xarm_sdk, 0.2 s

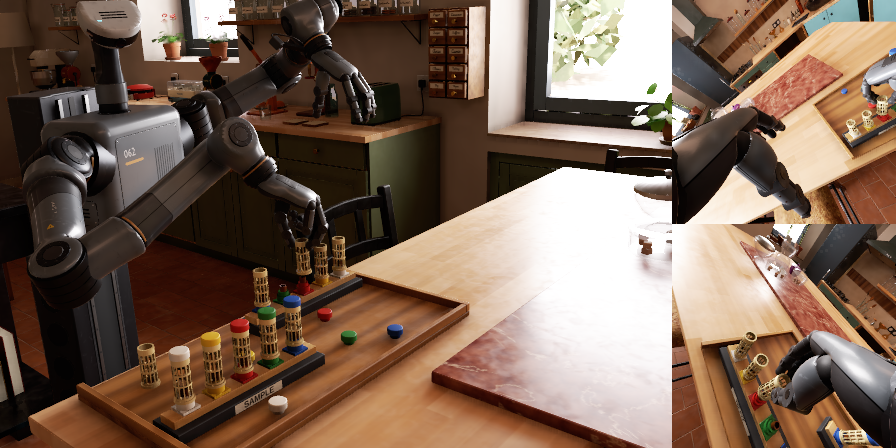R 528 -110 143, 0 4 -100, 97 26 1, 18, tips 17 28 124, 25 62 125, 6 63 125, -14 42 57. L 504 161 334, 0 0 -100, -97 26 0, 96, tips 17 13 122, 29 -106 123, 6 -107 125, -18 -107 121. Camera 1048 -1196 549, -37 88 -30, 93 37 -4
right.set_servo_cartesian([527.9, -109.7, 143.1, 179.2, -2.1, 105.0])
right.set_gripper_position(159)
right.move_thumb(16.6, 28.0, 123.5)
right.move_index(24.9, 62.3, 124.8)
right.move_middle(5.6, 62.7, 124.6)
right.move_ring(-13.5, 42.5, 56.7)
left.set_servo_cartesian([503.8, 160.9, 333.8, -180.0, 0.1, -104.8])
left.set_gripper_position(850)
left.move_thumb(16.9, 12.6, 122.0)
left.move_index(29.1, -106.0, 123.5)
left.move_middle(5.6, -106.9, 124.6)
left.move_ring(-18.0, -107.0, 121.0)

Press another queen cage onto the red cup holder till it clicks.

right.set_servo_cartesian([528.0, -110.1, 142.8, 179.5, -2.3, 104.9])
right.set_gripper_position(28)
right.move_thumb(17.5, 35.9, 122.0)
right.move_index(24.9, 56.4, 123.2)
right.move_middle(5.6, 59.9, 123.6)
right.move_ring(-13.3, 42.0, 57.4)
left.set_servo_cartesian([503.8, 161.2, 333.7, -180.0, 0.1, -104.8])
